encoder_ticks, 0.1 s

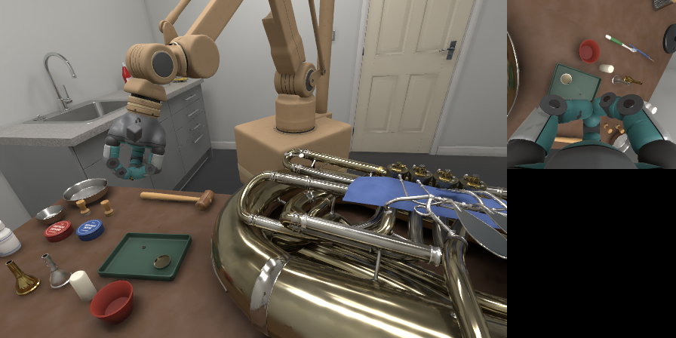R joints 70 28 125 -1 62 65, 248 -611 278, 14 -45 -88, -72 -66 22, 3, tips 0 -10 109, 12 7 111, -11 6 111. Torso joints 128. Camera 752 -616 511, -76 43 -49, 53 85 -8
2844,2369,3473,2031,2754,2787,3,0,-10,109,12,7,111,-11,6,111,128

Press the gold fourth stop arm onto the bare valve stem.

2796,2318,3458,2041,2736,2764,0,0,-8,107,8,5,108,-7,4,108,128
